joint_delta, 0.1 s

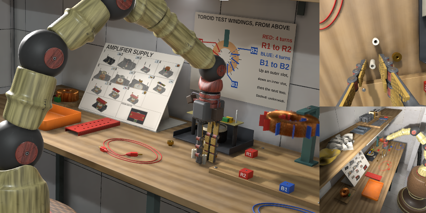R joints 13 18 26 80 0 56 87, 638 -134 27, -1 0 -100, 99 -16 -1, 31. Torso joints 31. Base. Camera -682 -997 585, 76 60 -25, 63 -77 6

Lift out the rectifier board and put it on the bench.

R500497497499500506500500 B500500500
